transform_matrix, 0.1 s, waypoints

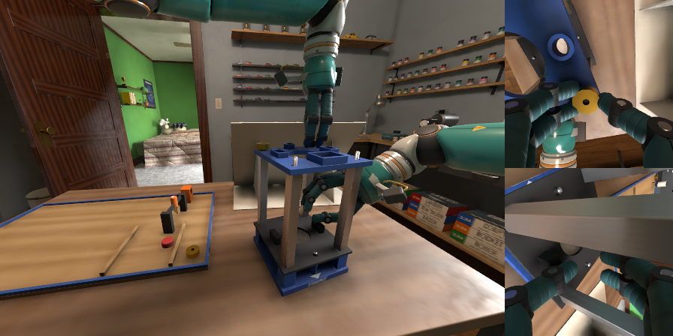R 527 13 97, -23 78 -58, -17 56 81, 22, tips 0 -20 145, 12 19 146, -12 19 146. L 576 32 237, 0 0 -100, 97 22 0, 16, tips 0 16 145, 12 -17 146, -12 -16 146. Base. Head 19 17. Camera 195 31 284, 90 32 -30, 33 -94 0
right matrix: -0.958 -0.165 -0.234 0.527 -0.286 0.557 0.780 0.013 0.001 0.814 -0.581 0.097; gripper: 0.022; thumb: 0.000 -0.020 0.145; index: 0.012 0.019 0.146; middle: -0.012 0.019 0.146
left matrix: -0.224 0.975 -0.002 0.576 0.975 0.224 -0.002 0.032 -0.002 -0.003 -1.000 0.237; gripper: 0.016; thumb: 0.000 0.016 0.145; index: 0.012 -0.017 0.146; middle: -0.012 -0.016 0.146
base: 0.000 0.000 0.000
head: 0.339 0.301

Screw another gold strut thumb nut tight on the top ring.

right matrix: -0.959 -0.172 -0.227 0.526 -0.285 0.564 0.775 0.013 -0.005 0.808 -0.590 0.094; gripper: 0.030; thumb: 0.000 -0.028 0.148
left matrix: 0.073 0.997 -0.003 0.576 0.997 -0.073 -0.001 0.031 -0.001 -0.002 -1.000 0.237; gripper: 0.001; thumb: 0.000 0.003 0.139; index: 0.012 -0.006 0.142; middle: -0.012 -0.005 0.142
base: 0.000 0.000 -0.001
head: 0.330 0.302
